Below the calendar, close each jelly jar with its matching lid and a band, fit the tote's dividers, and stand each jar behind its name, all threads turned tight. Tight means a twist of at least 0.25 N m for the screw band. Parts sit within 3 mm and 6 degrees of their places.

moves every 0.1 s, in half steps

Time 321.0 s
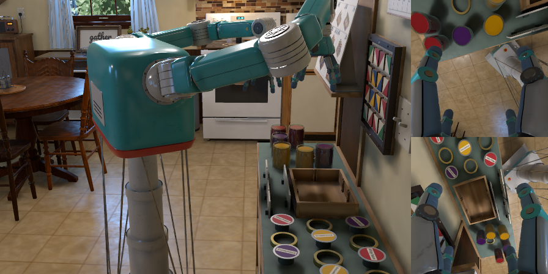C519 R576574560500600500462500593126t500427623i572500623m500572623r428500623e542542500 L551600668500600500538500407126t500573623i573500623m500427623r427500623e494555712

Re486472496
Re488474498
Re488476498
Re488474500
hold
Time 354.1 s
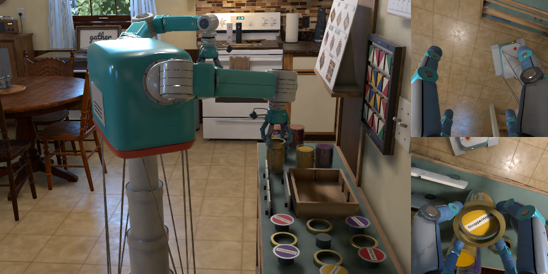C519 R562648645500600500558500581067t500460623i540500623m500540623r460500623e552579575 L503600720500600500581499441126t500573623i573500623m500427623r427500623e436551748

hold
R498498500
R500502500
R500506500
R498510500
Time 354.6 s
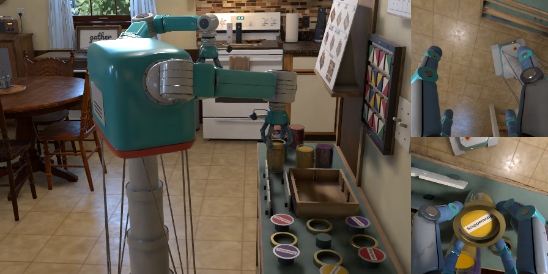C519 R562649645500600499558500581067t500460623i540500623m500540623r460500623e552579575 L503600720500600500581499441126t500573623i573500623m500427623r427500623e436551748

R498512500500506500500
R500510500500538500500
R500510500500572500500
R500508500500590500500
R500504500500592500500
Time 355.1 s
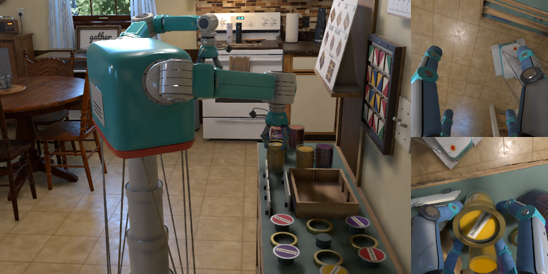C519 R562650645500600500592500540066t500460623i540500623m500540623r460500623e552581575 L503600720501600500581499441126t500573623i573500623m500427623r427500623e436551748

R500504500500592500500
R500504500498594500500
R500504500498594500500
R500502500500592500500
R500504498500592500500
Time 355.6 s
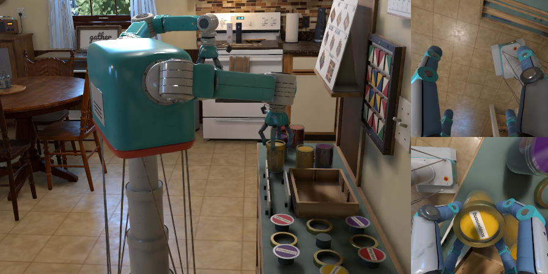C519 R562650645500600500590500457066t500460623i540500623m500540623r460500623e552581575 L503600720501600500581499441126t500573623i573500623m500427623r427500623e436551748

R500504498500594500500
R500504498498594500500
R500504498498592500500
R500504498498592500500
R500504498500592500500
